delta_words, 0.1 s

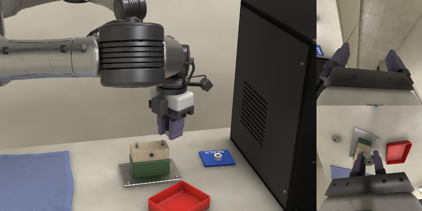R 33 526 1015, 0 100 0, 70 0 -71, 24. L -75 489 1341, 0 100 0, -23 0 97, 94. Camera 650, 0 42 91, 100 -1 0

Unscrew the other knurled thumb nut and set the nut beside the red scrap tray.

R right 21 down 10 near 11 cw 19 close 6 L right 0
